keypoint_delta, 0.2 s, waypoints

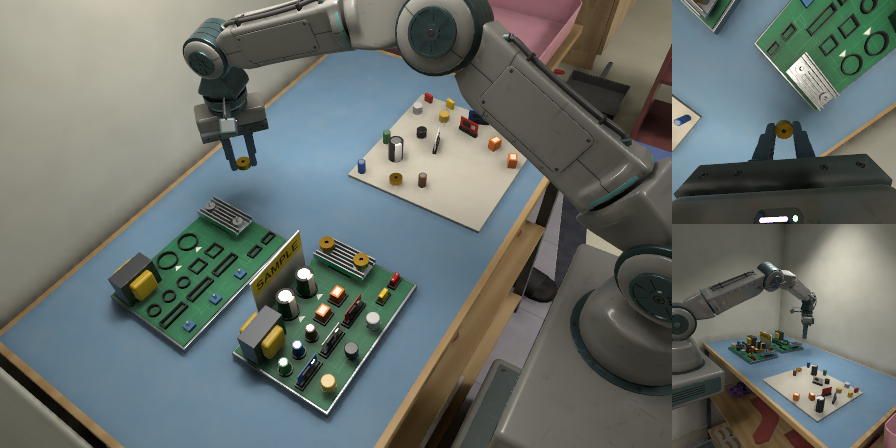R -209 664 728, 0 100 0, -96 0 -27, 24. Base. Camera 774, -5 76 65, 100 6 0

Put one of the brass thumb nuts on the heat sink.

R459510472474499498523499503 B500500500
